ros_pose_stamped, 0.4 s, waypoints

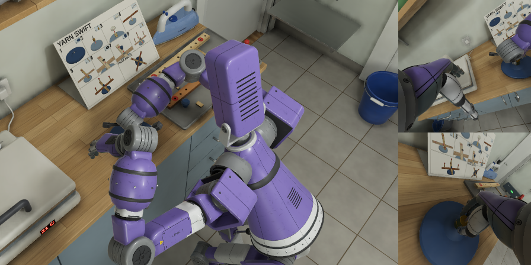R 519 8 68, 0 -1 -100, 46 -89 0, 26, tips 15 25 124, 25 65 125, 6 66 126, -10 42 56. L 375 279 336, 0 0 -100, -100 0 0, 96, tips 15 12 123, 21 -106 124, 4 -106 125, -13 -107 122. Base. Camera -130 843 1465, 25 -55 -80, -86 -50 8
right_pose: {position: {x: 0.5188, y: 0.0075, z: 0.0677}, orientation: {x: 0.971, y: 0.239, z: -0.002, w: 0.002}}
right_gripper: {position: 0.0259}
right_thumb: {thumb_x: 0.0147, thumb_y: 0.0250, thumb_z: 0.1242}
right_index: {index_x: 0.0247, index_y: 0.0654, index_z: 0.1253}
right_middle: {middle_x: 0.0065, middle_y: 0.0665, middle_z: 0.1258}
right_ring: {ring_x: -0.0096, ring_y: 0.0422, ring_z: 0.0560}
left_pose: {position: {x: 0.3752, y: 0.2794, z: 0.3362}, orientation: {x: 0.707, y: -0.707, z: 0.000, w: 0.000}}
left_gripper: {position: 0.0960}
left_thumb: {thumb_x: 0.0150, thumb_y: 0.0121, thumb_z: 0.1230}
left_index: {index_x: 0.0211, index_y: -0.1057, index_z: 0.1242}
left_middle: {middle_x: 0.0040, middle_y: -0.1062, middle_z: 0.1253}
left_ring: {ring_x: -0.0125, ring_y: -0.1069, ring_z: 0.1216}
base: {forward: 0.0000, left: 0.0000, turn_left: 0.000}

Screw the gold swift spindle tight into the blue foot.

right_pose: {position: {x: 0.5181, y: 0.0081, z: 0.0671}, orientation: {x: 0.828, y: 0.560, z: -0.001, w: 0.003}}
right_gripper: {position: 0.0327}
right_thumb: {thumb_x: 0.0145, thumb_y: 0.0219, thumb_z: 0.1242}
right_index: {index_x: 0.0245, index_y: 0.0691, index_z: 0.1252}
right_middle: {middle_x: 0.0065, middle_y: 0.0705, middle_z: 0.1259}
right_ring: {ring_x: -0.0095, ring_y: 0.0421, ring_z: 0.0560}
left_pose: {position: {x: 0.3751, y: 0.2795, z: 0.3362}, orientation: {x: 0.707, y: -0.707, z: 0.000, w: 0.000}}
base: {forward: -0.0002, left: -0.0001, turn_left: 0.000}
